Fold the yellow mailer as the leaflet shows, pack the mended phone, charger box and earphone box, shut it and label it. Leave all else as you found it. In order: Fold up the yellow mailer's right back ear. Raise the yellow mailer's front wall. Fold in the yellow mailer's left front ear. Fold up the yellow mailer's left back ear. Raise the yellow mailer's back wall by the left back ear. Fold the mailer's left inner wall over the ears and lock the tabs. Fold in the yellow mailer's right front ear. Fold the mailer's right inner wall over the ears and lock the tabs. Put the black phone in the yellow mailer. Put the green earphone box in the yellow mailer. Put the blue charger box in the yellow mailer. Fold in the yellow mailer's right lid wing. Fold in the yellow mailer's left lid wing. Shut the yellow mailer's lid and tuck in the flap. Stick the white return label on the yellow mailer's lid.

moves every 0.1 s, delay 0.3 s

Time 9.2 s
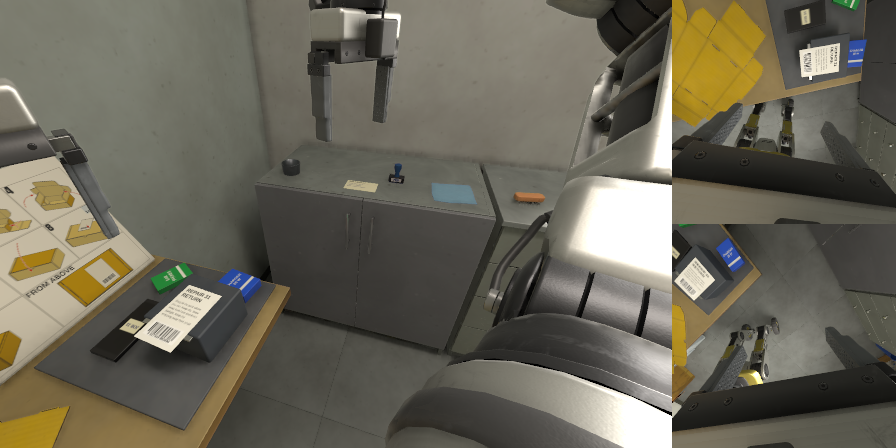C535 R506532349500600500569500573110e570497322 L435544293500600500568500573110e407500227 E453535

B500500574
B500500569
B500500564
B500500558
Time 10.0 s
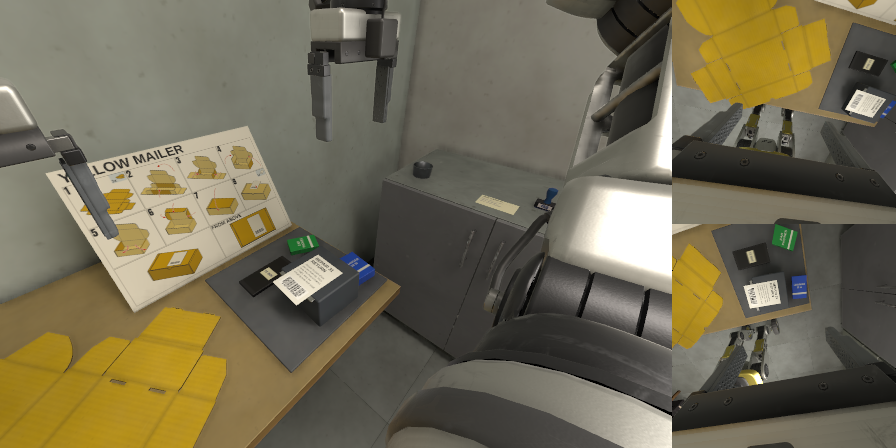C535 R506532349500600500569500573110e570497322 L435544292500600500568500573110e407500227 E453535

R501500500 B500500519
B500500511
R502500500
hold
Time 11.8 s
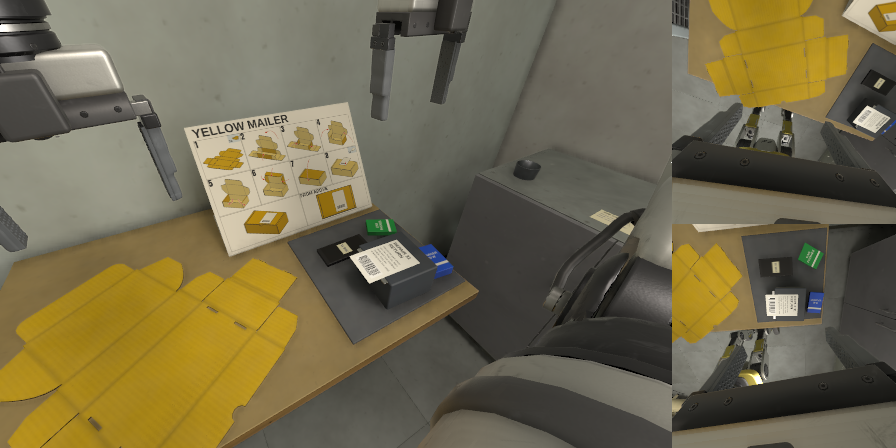C540 R532530345500600500582500557110e588495305 L450542305500600500582500557110e409498246 E465539

hold
hold
hold
hold
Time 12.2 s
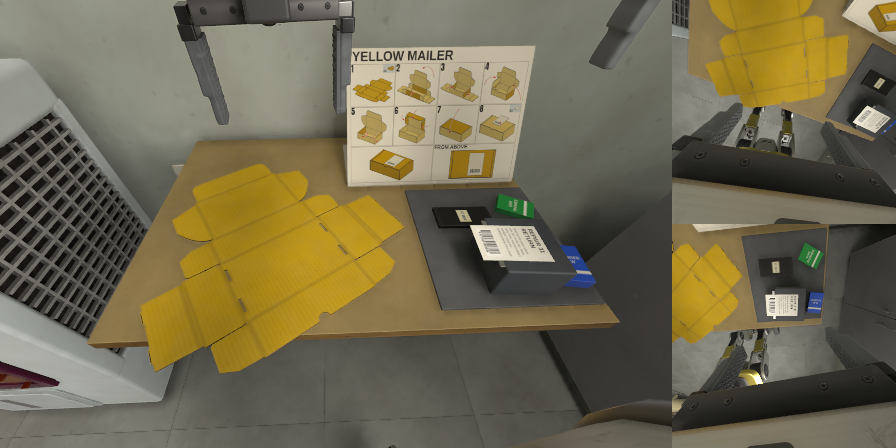C549 R580527320500600500599500515110e613492259 L489538320500600500599500515110e426495285 E491549

hold
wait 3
R499502500500501502500
R498505500499502505500
R498509499498503507500
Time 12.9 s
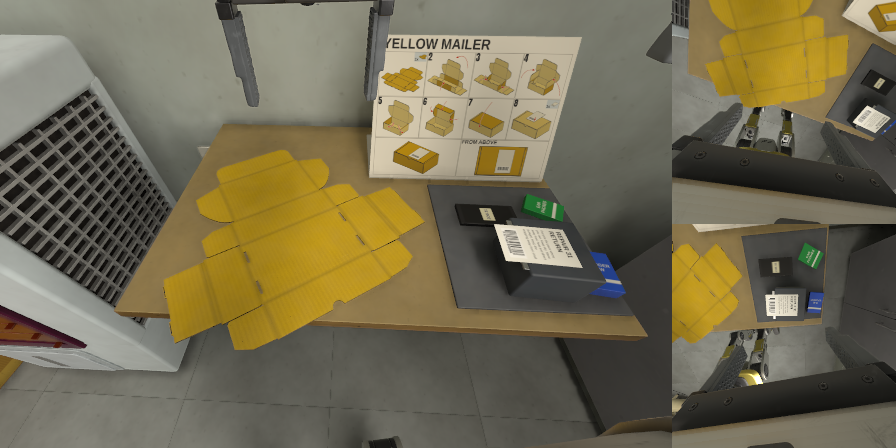C550 R584526315500600500600500510110e615492253 L494538321500600500600500510110e430494289 E494550

R496512499497504510500
R494515499497506513500e509514498
R492517499496508516500e510517497
R490518499495509519500e511521498
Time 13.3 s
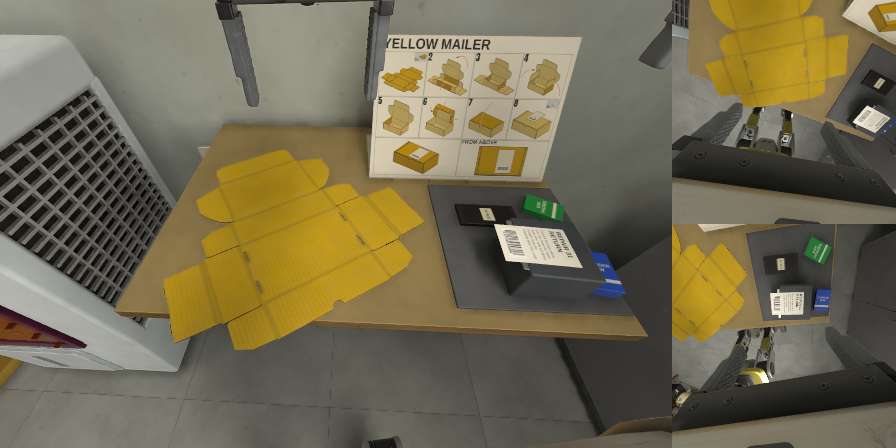C550 R584529315492600498599508506110e616494253 L494538321500600500600500510110e430494289 E494550

R487518500493510522500e512526498
R485518500492511525500e512529499
R483518500490512527500e512533498
R481516501488513528500e511537498
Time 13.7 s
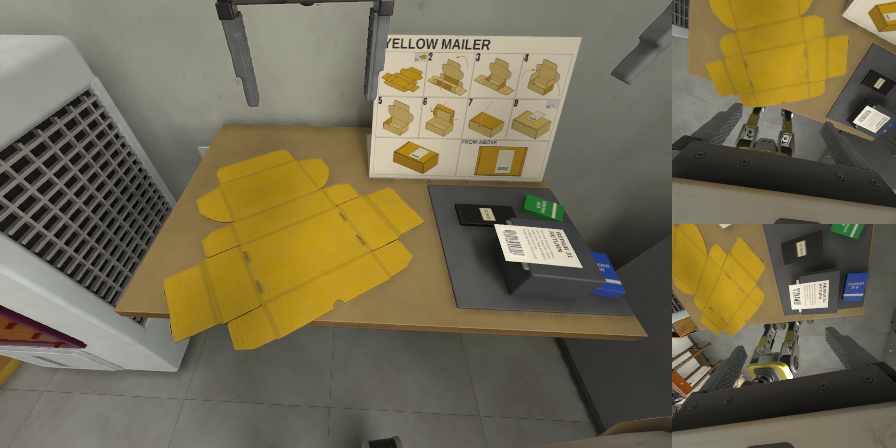C550 R580537315466594494594534493110e620502252 L494538321500600500600500510110e430495289 E494550

R480514503486514530500e510542497
R480513506484515531500e508545496
R482512508483515531500e505547498
R485514511484513530500e501549498 Le501501500
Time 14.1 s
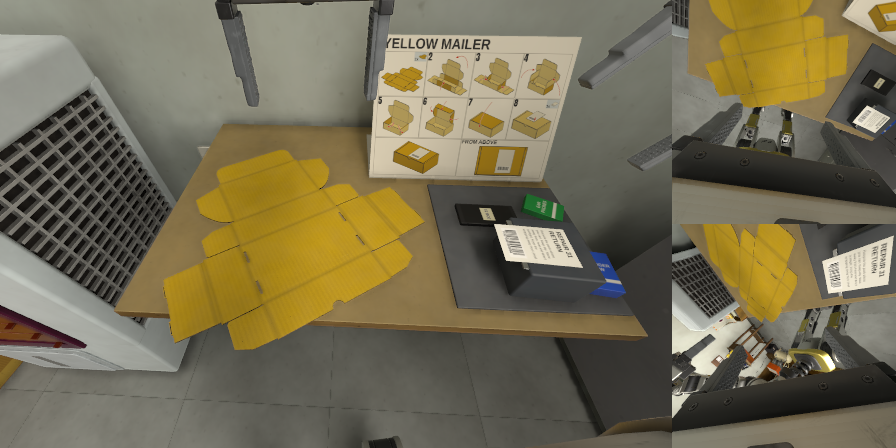C550 R572544315430570491569565468110e626516251 L494538321500600500600500510110e429494289 E494550

R488518515485511527500e497551500
R488525518488509522500e492552505
R485535519493505515500e487550511
R480542519498501508500e483545518
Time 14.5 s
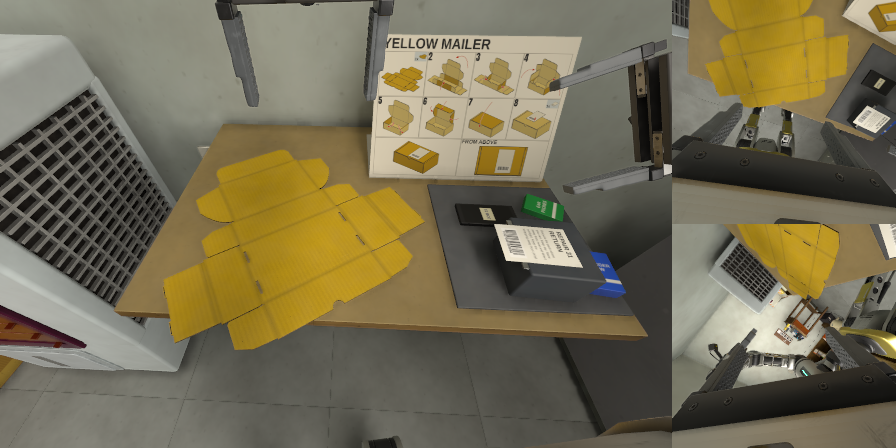C550 R564550319404529496526576440110e628536250 L494538321500600500600500510110e429494289 E494550

R473544519502497501500e479538525
R467543517505493496500e476531530
R461540515508490493500e474523534
R456537514509489491500e473516537
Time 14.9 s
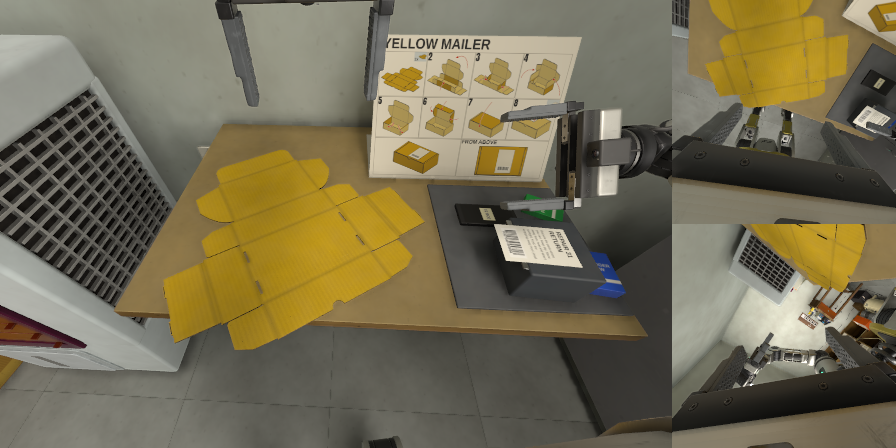C550 R557566328400510499508574433110e622558255 L494538321500600500600500510110e429494289 E494550

R452533512509487490500e470510539
R451529510510485488500e468504541
R452526509512484486500e466498541
R455523509514483485500e465492540
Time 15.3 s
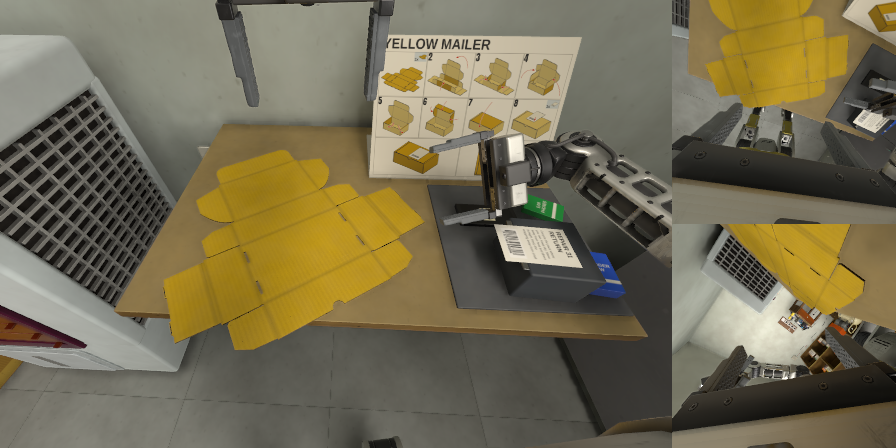C550 R539583334403521485526579444110e611569270 L494538321500600500600500510110e429494289 E494550

R459519509515483484500e465487538
R464515509515483482500e465482535
R470512510516484481500e466478531
R476509513517484481500e467474527
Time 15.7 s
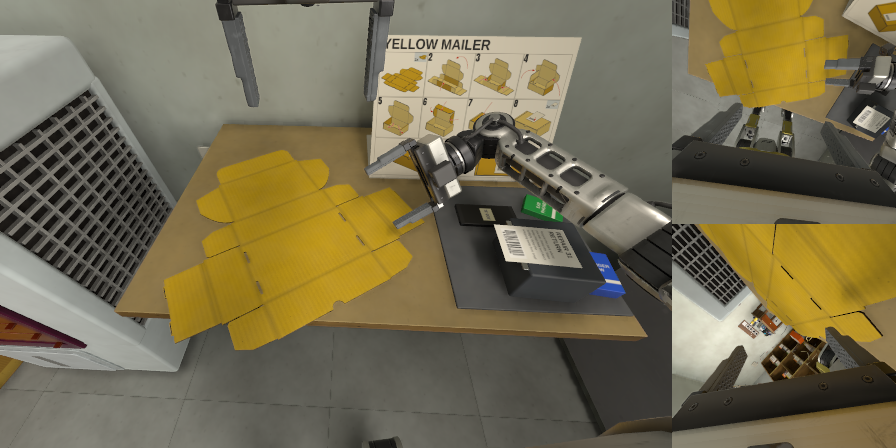C550 R518594338416544468553579470110e596569288 L494538321500600500600500510110e430494289 E494550

R483506515517485481500e468473524
R488501518517486481500e469471520
R492497520517488482500e471472516
R496494520517489482500e474472513
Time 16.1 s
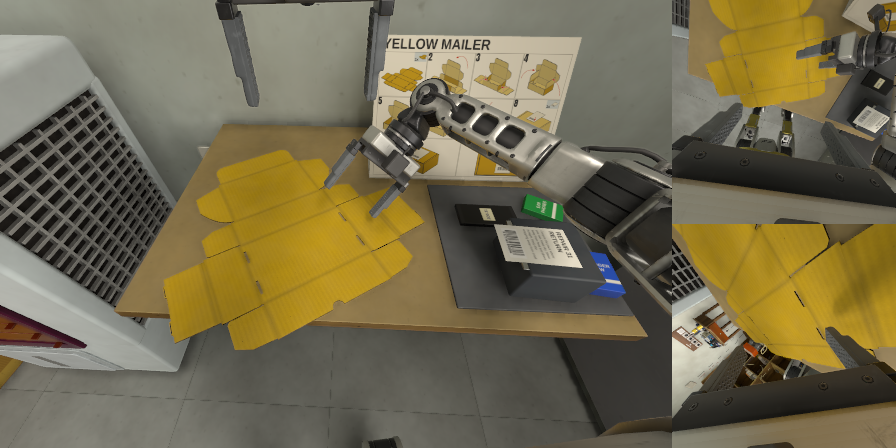C550 R506599343442573464577563504110e580559302 L494538321500600500600500510110e430494289 E494550

R499492520515490483500e476475509
R500489521514492485500e478476507
R501487520513494487500e483478504
R502487517512494488500e485481503
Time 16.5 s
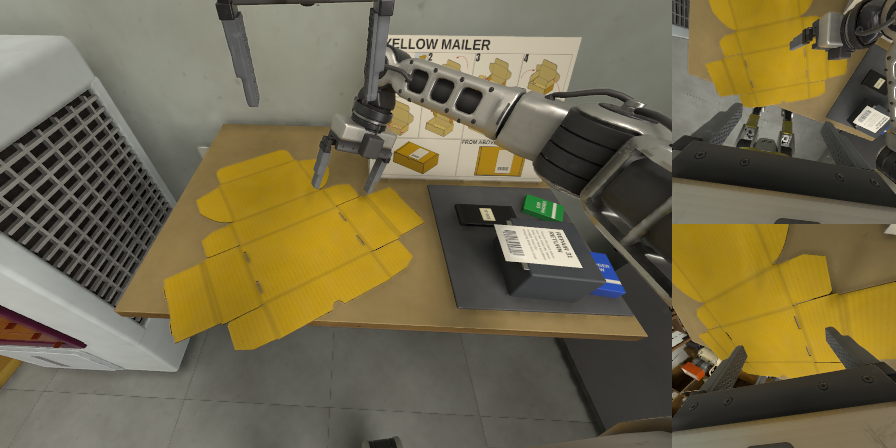C550 R503597352471593477588535532110e568547310 L494538321500600500600500510110e430494289 E494550

R503488514510495490500e487484503
R502489512507497492500
R502492509505498494500
R501495505503499496500
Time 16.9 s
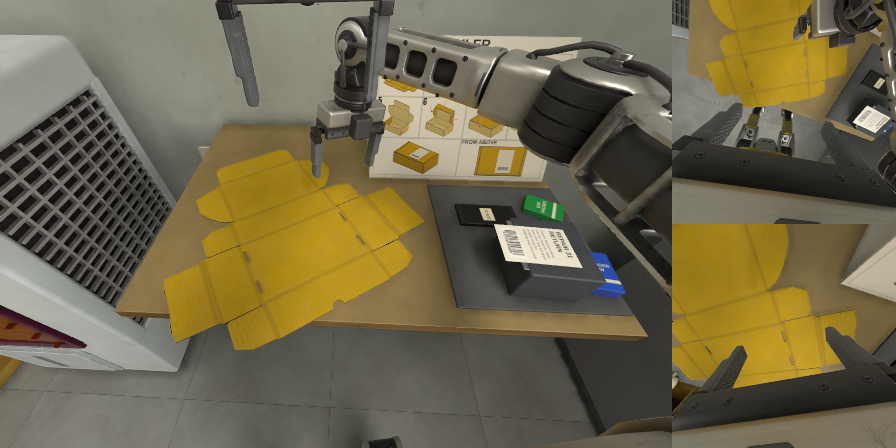C550 R504592360492599493588510546110e559538312 L494538321500600500600500510110e430495289 E494550

hold
R500499501501500500500
hold
hold
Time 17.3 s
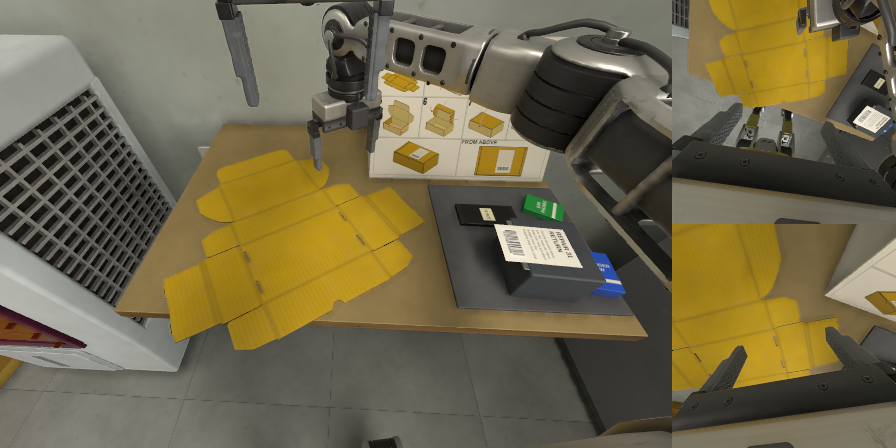C550 R504589363500600499588500548110e556533312 L494538321500600500600500510110e430494289 E494550

R500502500500501500470 L496509499500492500500
R500505501500502501500 L492519499500485500500
R500507501500503501500 L491523499500482500500
R500506502500504501500 L491522499500482500500
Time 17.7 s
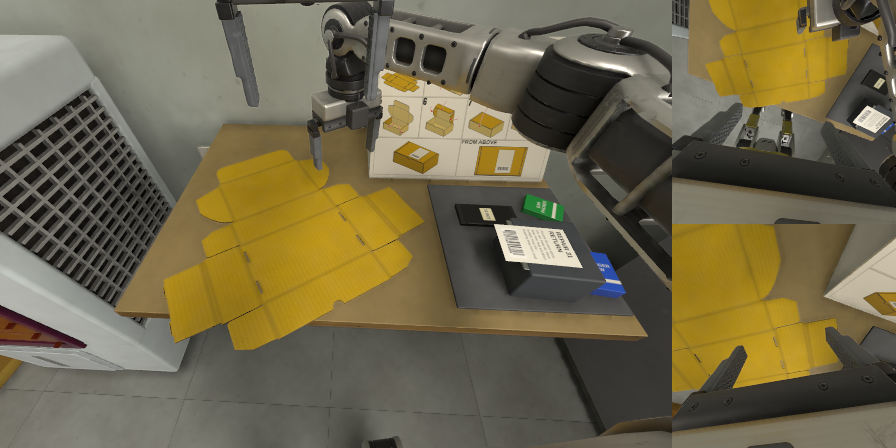C550 R504589364500600500588500548110e556533312 L494538321500600500599500511110e429494289 E494550

R500506502500504500500 L491521499500482500500
R499506501500503500500 L491522499500482500500
R499506501500503501500 L491522499500482500500
R500506502501503501500 L491522498500482500500
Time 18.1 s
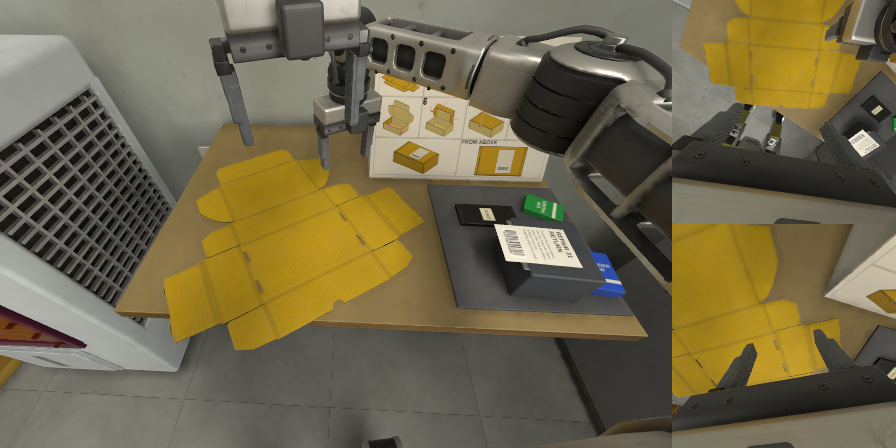C550 R505591364499600500590501543080e556535312 L490548320500600500593500537110e425497290 E494550

R501506502501503501500 L491522498500482500500e492502498
R500506501500503500500 L492522499500482500500
R500506502500503500500 L491521499500482500500
R499506502500503501500 L491522499500482500500
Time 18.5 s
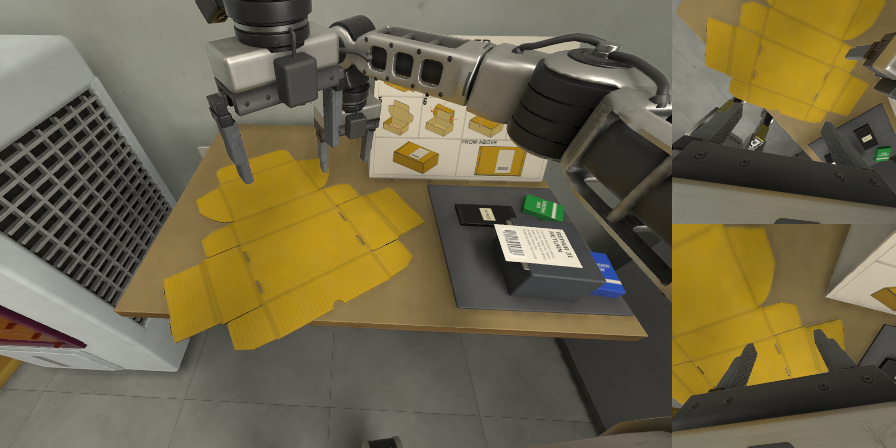C550 R504594365498600501592501539080e556536312 L486558319500600500579500561110e420499290 E494550

R500506501500503501500 L491522498500482500500
R500506501500504501500 L491522499500482500500
R500506502501504500500 L491522499500482500500
R500505502501503500500 L491522499500482500500
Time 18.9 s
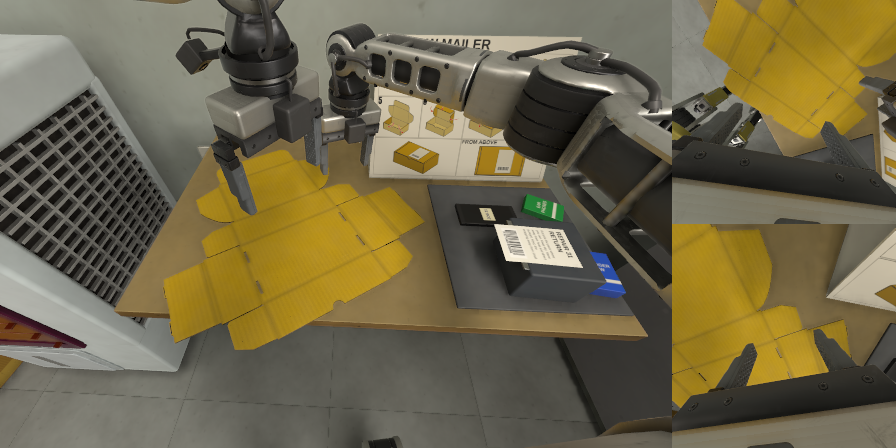C550 R504596365497600501594502535080e555537312 L482567319500600500559500580110e417501289 E494550

R500505502500503501500 L491522499500482500500
R500506502500503501500 L491522498500482500500e496504500
R499506501500503501500 L491522498500482500500e496504500
R500506501500503500500 L491521499500482500500e496505500
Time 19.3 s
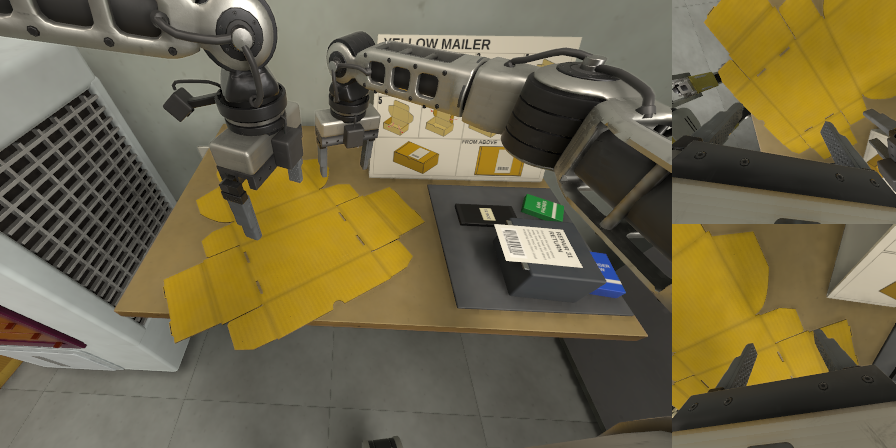C550 R504599366497600502595503530080e555539312 L478577318500600500535500594110e415504289 E494550

R500506502501503500500 L491522499500482500500e497506501
R500506502501503501500 L492522499500482500500
R500506502500503501500 L492522499501482500500
R500506502500504501500 L491522498500482500500
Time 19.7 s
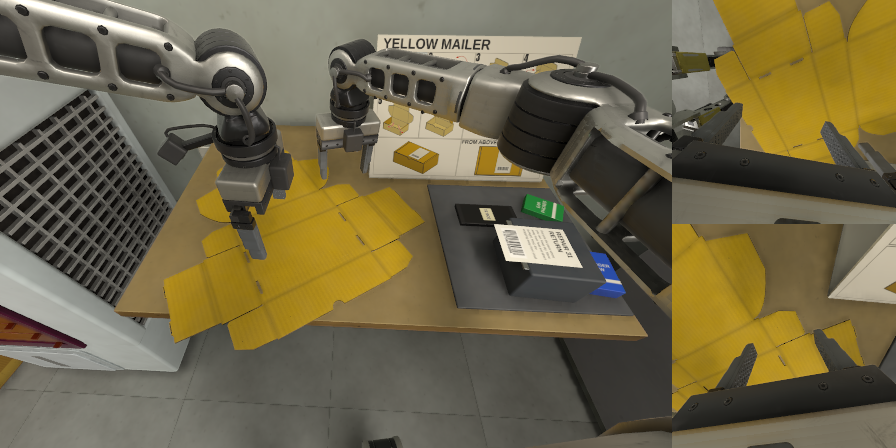C550 R504602367496600502597503525080e555540312 L474587318500600500508500600110e413506290 E494550

R500506501500504501500 L491522498500482500500
R500506501500503500500 L491522499500482500500
R500506502500503500500 L491522499500482500500
R499505502501503501500 L492522499500483500500
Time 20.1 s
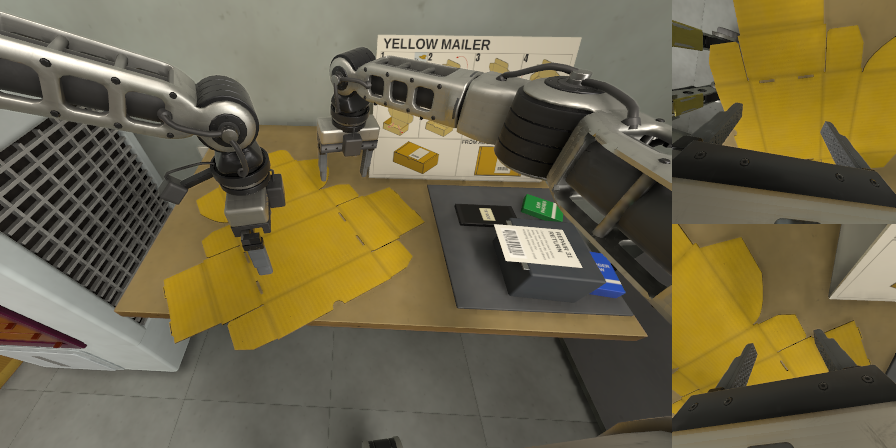C550 R504604368495600503598505520080e554542312 L470597317500600500480500598110e411509290 E494550

R500505502501503501500 L494521500500487500500
R500506502500503501500 L496520500500492500500
R500506502500503500500 L498519500
R499506501500503500500 L499519499e498518503
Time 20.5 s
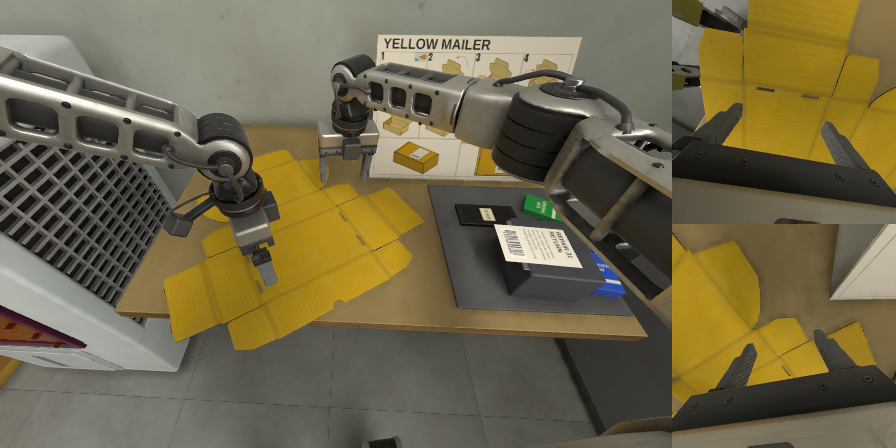C550 R504607368494600504599505516080e554543312 L467606317500600500456500590110e410514291 E494550

R500506501500503501500 L500519500e499518503
R500506502501503501500 L500518500e501514503
L501512500
R500502501500501500500
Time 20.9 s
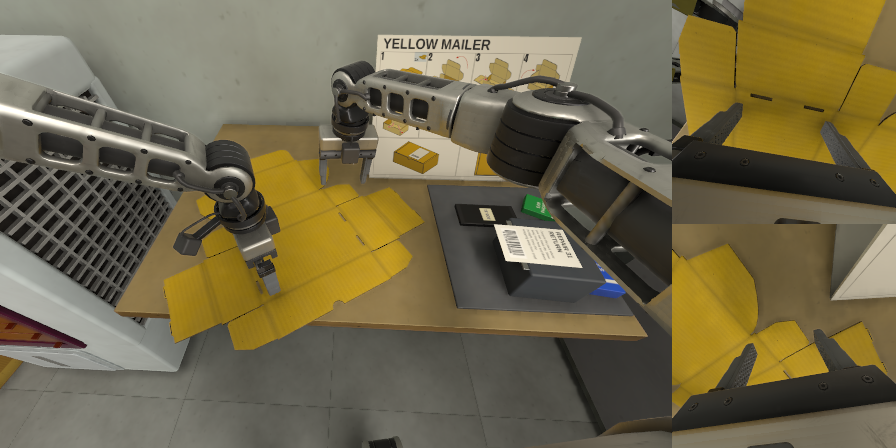C550 R504609369494600504599506511080e553544312 L466615317500600499452500588110e410520292 E494550

L500512500500500500500
hold
hold
hold
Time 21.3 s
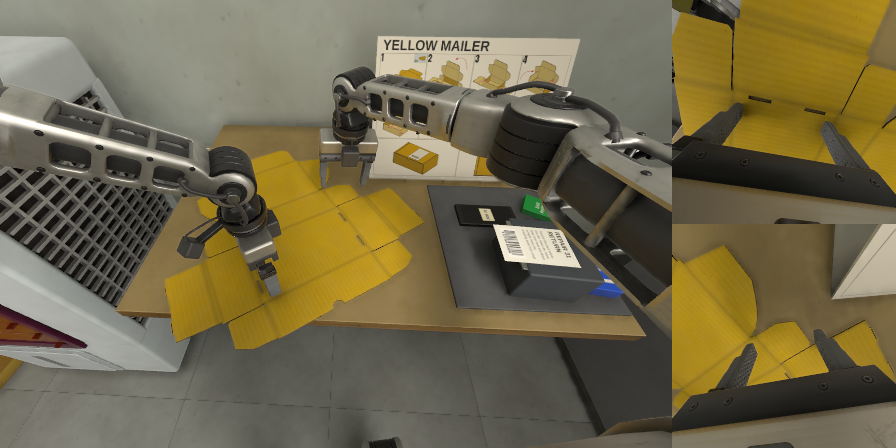C550 R504611370493600505599507509080e553545312 L466616317500600500452500588110e410522293 E494550

R500501503
hold
hold
R500501502
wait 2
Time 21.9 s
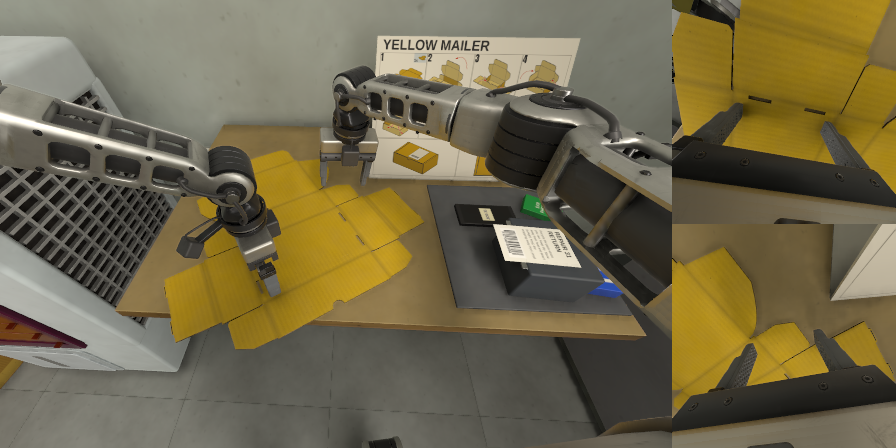C550 R504611370493600506599507509080e553545312 L466616317500600500452500588110e410522293 E494550

R499512501
R499521501500500499500
R497517500
R494506499
R493501498
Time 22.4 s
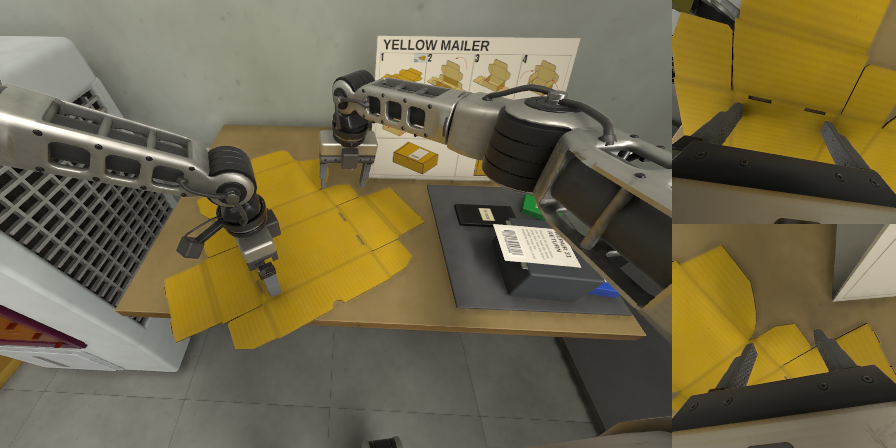C550 R504614370493600505599506509080e552546312 L466616317500600500452500588110e410522293 E494550

R493500497499500501500
R494495498498500503500
R493490497496500506500
R492486497495500509500
